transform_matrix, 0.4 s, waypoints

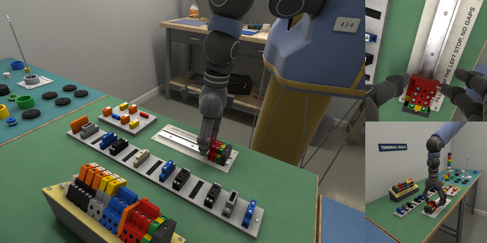R 521 -440 47, 0 0 -100, -100 9 0, 61, tips 0 -38 177, 15 58 178, -15 34 178. Camera 983 -429 418, -81 -15 -56, -21 98 5
matrix: -0.086 -0.996 0.005 0.521 -0.996 0.086 -0.002 -0.440 0.002 -0.005 -1.000 0.047; gripper: 0.061; thumb: 0.000 -0.038 0.177; index: 0.015 0.058 0.178; middle: -0.015 0.034 0.178

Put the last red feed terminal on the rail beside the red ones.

matrix: -0.086 -0.996 0.001 0.523 -0.996 0.086 -0.015 -0.435 0.015 -0.003 -1.000 0.041; gripper: 0.046; thumb: 0.000 -0.027 0.174; index: 0.015 0.059 0.178; middle: -0.015 0.018 0.174
